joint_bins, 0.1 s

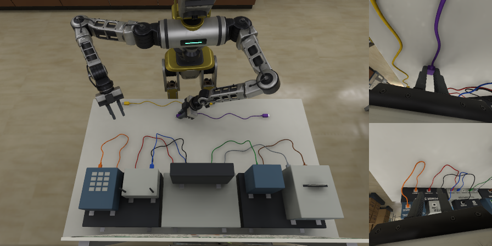R joints 89 109 -90 133 87 -52 4, 359 -369 976, 56 20 -80, -35 94 0, 33. L joints 88 17 -121 114 62 -28 18, 297 -79 817, -3 -57 -82, 100 -5 0, 17. Torso joints 394. Base. Camera 861 -89 1864, -44 2 -90, 8 100 -1

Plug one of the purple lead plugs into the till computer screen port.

128 128 128 128 128 128 128 76 133 132 133 134 129 122 135 0 128 128 128 128
